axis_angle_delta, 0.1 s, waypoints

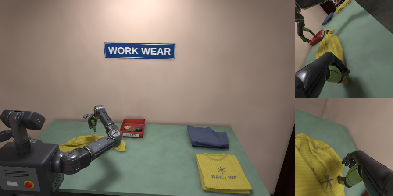R 613 -148 138, 0 0 -100, 73 68 1, 42, tips 15 18 124, 21 76 125, 4 75 125, -13 76 121, -27 78 110. L 344 160 65, 0 1 -100, -30 95 1, 0, tips 15 -37 125, 21 -53 126, 2 -49 126, -13 -48 122, -27 -49 110. Base. Camera -830 -663 994, 93 6 -37, 6 -100 0

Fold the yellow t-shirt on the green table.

right position: 1.1 5.1 -0.2; rotation: 0.15 -0.08 -0.99 2.1; gripper: 4.3; thumb: 0.0 0.0 0.0; index: 0.0 0.1 0.0; middle: 0.0 0.0 0.0; ring: 0.0 0.0 0.0; little: 0.0 -0.1 0.0
left position: 0.0 0.0 0.0; rotation: 0.78 0.60 -0.17 0.4; thumb: 0.4 -3.4 -1.6; index: -0.2 2.0 -0.9; middle: 0.3 0.9 -0.5; ring: 0.0 0.1 -0.1; little: 0.0 -0.1 0.0
base: 0.0 0.1 0.0
